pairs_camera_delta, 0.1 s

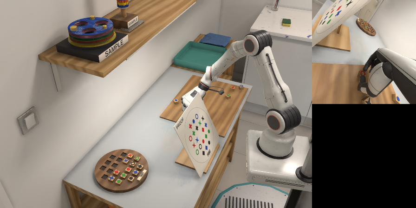R 216 87 1850, 2 80 60, -87 31 -39, 8, tips 24 43 155, 25 84 157, 9 62 100, -14 57 89, -30 56 80. Base. Camera 1971, -2 -80 -60

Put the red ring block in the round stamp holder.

position x=+0 y=-10 z=-7 grip=-8 thumb thumb_x=+0 thumb_y=+4 thumb_z=-1 index index_x=+0 index_y=-4 index_z=-1 middle middle_x=+0 middle_y=+0 middle_z=-3 ring ring_x=+0 ring_y=+1 ring_z=-3 little little_x=+0 little_y=+1 little_z=-2 | base forward=+0 left=+0 turn_left=+0.0
